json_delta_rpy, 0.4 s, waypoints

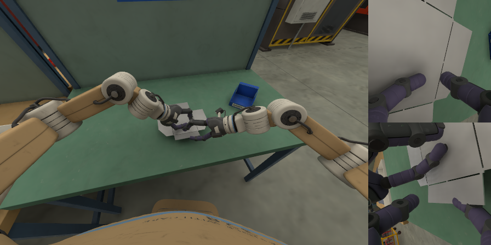R 385 0 77, 15 84 -53, -10 -52 -85, 40, tips 0 -21 146, 0 36 150. L 451 8 61, 38 -53 -76, 43 -62 66, 16, tips 0 21 146, 0 -12 145. Base. Head 3 50. Camera 99 3 477, 64 3 -77, 5 -100 0

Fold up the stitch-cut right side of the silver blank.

{"right": {"position": {"x": 13.3, "y": 4.0, "z": 7.7}, "rotation": {"roll": -5.8, "pitch": 0.8, "yaw": 5.1}, "grip": 0.06, "thumb": {"thumb_x": 0.0, "thumb_y": -0.5, "thumb_z": 0.0}, "index": {"index_x": 0.0, "index_y": -33.1, "index_z": -11.8}}, "left": {"position": {"x": -2.4, "y": 1.7, "z": -15.4}, "rotation": {"roll": -0.1, "pitch": 0.1, "yaw": -0.3}, "grip": 0.53, "thumb": {"thumb_x": 0.0, "thumb_y": 0.2, "thumb_z": 0.0}, "index": {"index_x": 0.0, "index_y": -51.5, "index_z": 1.9}}, "base": {"forward": 0.7, "left": 0.0, "turn_left": 0.0}}
